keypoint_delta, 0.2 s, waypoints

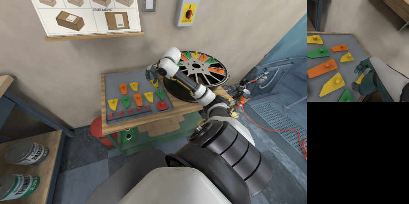R 14 444 514, 0 100 0, -70 0 71, 27, tips 15 26 124, 24 67 125, 6 68 125, -9 40 66, -21 39 60. Base. Head -40 49. Camera 1371, 4 80 60, 100 -5 0

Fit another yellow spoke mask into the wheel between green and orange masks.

R489542475505501498497501502t500500500i500500500m500500500r500500500l500500499 B500500500 E500500
